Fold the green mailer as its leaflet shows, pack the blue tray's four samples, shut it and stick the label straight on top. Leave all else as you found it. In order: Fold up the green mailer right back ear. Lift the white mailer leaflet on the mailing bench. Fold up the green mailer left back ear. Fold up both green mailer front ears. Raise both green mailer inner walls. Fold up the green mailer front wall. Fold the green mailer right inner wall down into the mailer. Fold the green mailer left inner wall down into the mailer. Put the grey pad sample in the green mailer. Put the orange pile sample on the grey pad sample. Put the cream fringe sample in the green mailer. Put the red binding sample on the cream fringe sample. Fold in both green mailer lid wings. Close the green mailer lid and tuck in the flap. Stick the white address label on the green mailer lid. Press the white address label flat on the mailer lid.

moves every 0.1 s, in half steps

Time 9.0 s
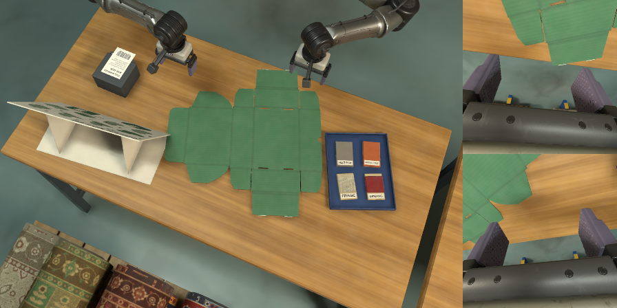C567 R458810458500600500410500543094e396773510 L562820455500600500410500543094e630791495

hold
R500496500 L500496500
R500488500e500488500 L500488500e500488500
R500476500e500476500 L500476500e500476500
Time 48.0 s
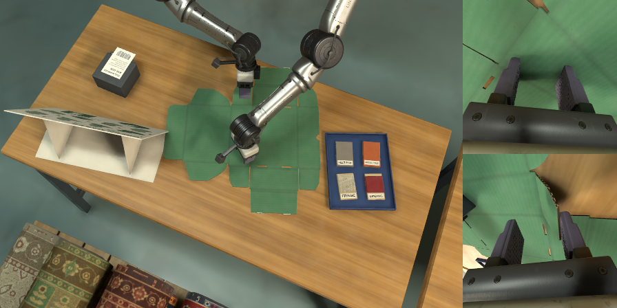C567 R511845453499595470504530595049e449786517 L510861403500600500454500589049e567784454

R497486430479500500500
R496504427481500501500e520494477
R498526433488500500500e531496473
R497540443e536502476
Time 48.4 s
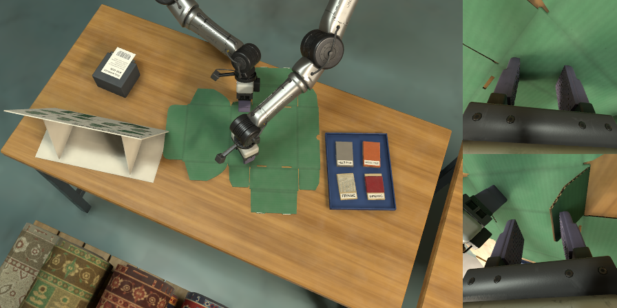C567 R511845438498591459504542591049e453784512 L510861403500600500454500589049e567784454

R499552461e537510486
R501556478e534514491
R500538491
hold
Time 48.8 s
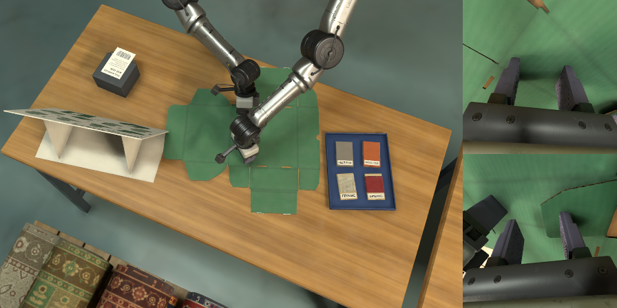C567 R511855432498591458504542591049e460786509 L510861403500600500454500589049e567784454

R501502503
hold
hold
hold
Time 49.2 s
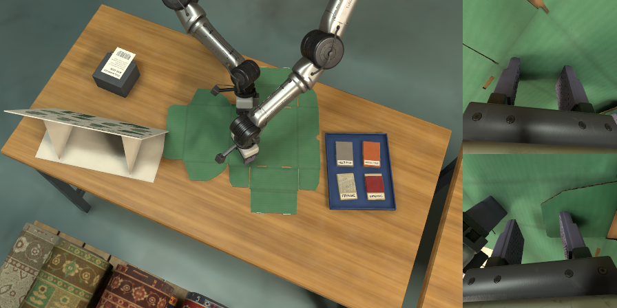C567 R510855432498591458504542591049e460786510 L510861403500600500454500589049e567784454

hold
R504502502
hold
hold
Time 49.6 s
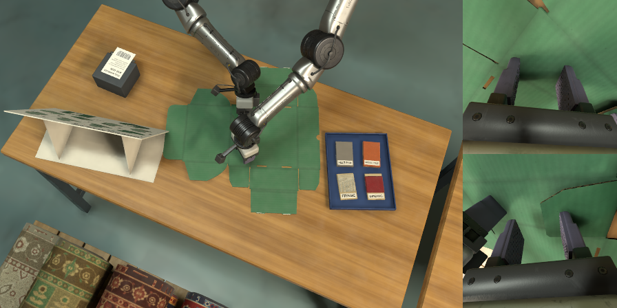C567 R511855432498591458504542591049e460787509 L510861403500600500454500589049e567784454

hold
hold
hold
hold
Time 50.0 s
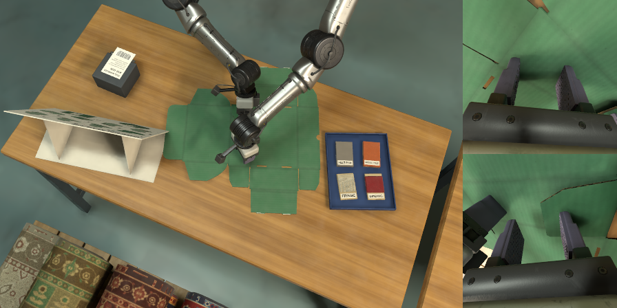C567 R511855432498591458504542591049e460787509 L510861403500600500454500589049e567784454

hold
hold
hold
hold
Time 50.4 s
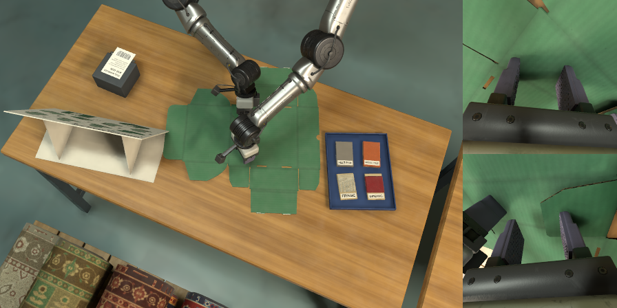C567 R511855432498591458504542591049e460787509 L510861403500600500454500589049e567784454

hold
hold
R501502503
hold
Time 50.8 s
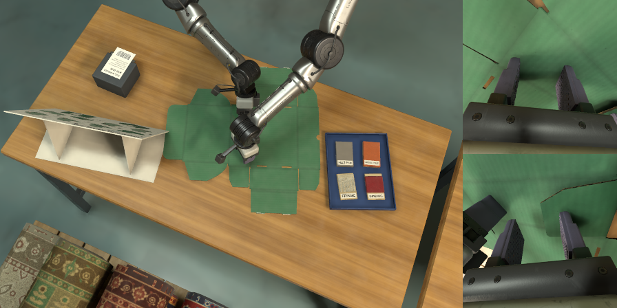C567 R511855432498591458504542591049e460787509 L510861403500600500454500589049e567784454

R502496505
R501482510504500500500
R501464519512500500500
R501446532519500499500
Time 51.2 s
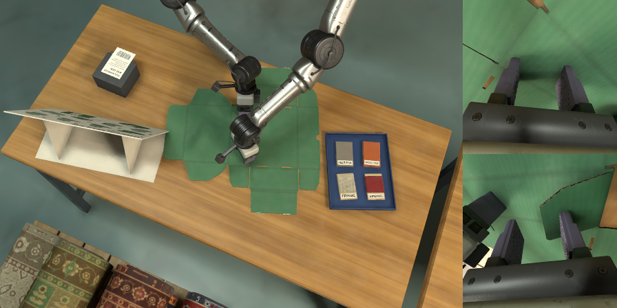C567 R511850435499593463504537593049e458786509 L510861403500600500454500589049e567784454

R497436546522500501500e463472496
R492438557521498503500e459472500
R476444556514492508500e452472508
R455452544500486516500e443472517
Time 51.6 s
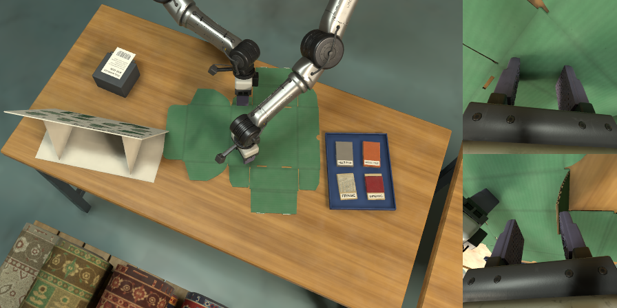C567 R508837445496596473500527596049e450780510 L510861403500600500454500589049e567784454

R434454530488480523500e437466520
R426456523484478525500e434462525
R425456520482476524500e435460528 L503506504
R427456521482476524500e437460532 L503496504
